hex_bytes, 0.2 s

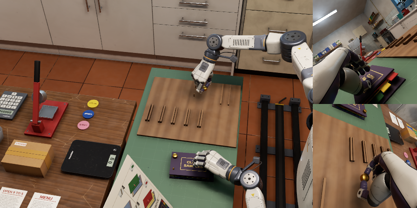R 166 1227 1313, 3 100 5, -65 5 -75, 6, tips 17 31 107, 18 61 108, 7 44 63, -10 42 56, -22 41 52. L 127 1255 936, -56 71 43, 56 70 -44, 15, tips 15 -32 123, 21 -62 126, 4 -62 125, -12 -63 122, -28 -65 109. Base. Camera 1304, -3 71 71, 100 4 0

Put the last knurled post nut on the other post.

8CCA957288217CE469FFF8008008008008008008008107F97F48097FA80080080080080080080080080093A800800800800800800800800800800800800800800800800800800
